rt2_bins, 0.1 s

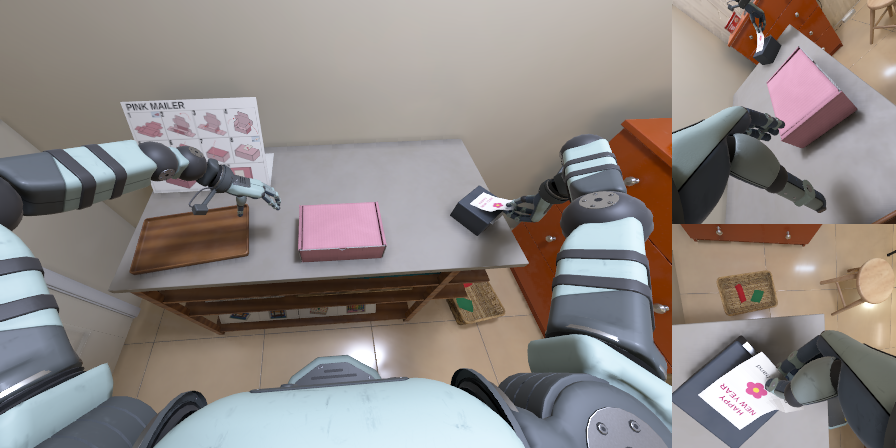R 535 -551 916, 58 40 -71, -58 -41 -71, 0, tips 13 31 104, 17 39 104, 4 40 104, -11 38 102. L 541 171 967, 0 -1 -100, -19 98 -1, 81, tips 13 10 103, 18 -88 105, 3 -89 105, -10 -90 102. Base. Head -4 56. Camera 126 -6 1496, 56 -4 -83, -7 -100 0

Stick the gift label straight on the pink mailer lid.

0 131 130 134 128 128 128 255 128 128 128 128 128 128 128 128 128 128 128 128 128 128 128 128 128 128 0 128 128 128 128 128 128 128 128 128 128 128 128 128 128 128 128 128
